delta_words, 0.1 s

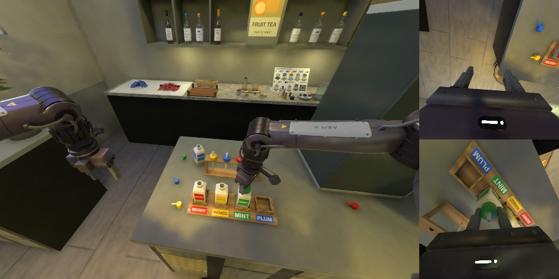R 145 512 322, 0 100 -1, -69 -1 -72, 36. L -378 425 314, 0 100 0, 100 0 1, 72. Base. Camera 646, 0 63 78, 100 0 0

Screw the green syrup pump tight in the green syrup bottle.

R right 2 down 1 away 1 cw 27 close 6 L right 0 B500500500
